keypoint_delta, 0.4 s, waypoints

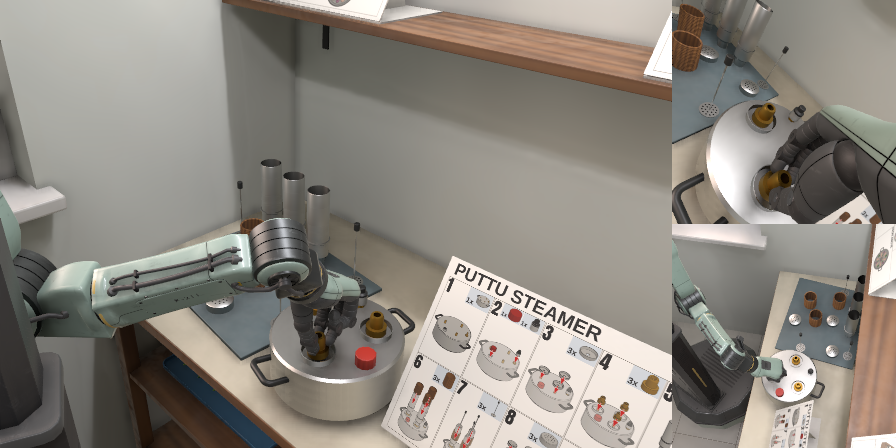R -8 615 720, -1 100 -1, 54 1 84, 13, tips 18 40 148, 31 74 150, 8 72 149, -13 48 75. Base. Camera 752, 2 49 87, 100 -3 0

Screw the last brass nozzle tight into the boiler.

R498500502502500519502500481t504523492i498488495m500491496r500501496 B500500500
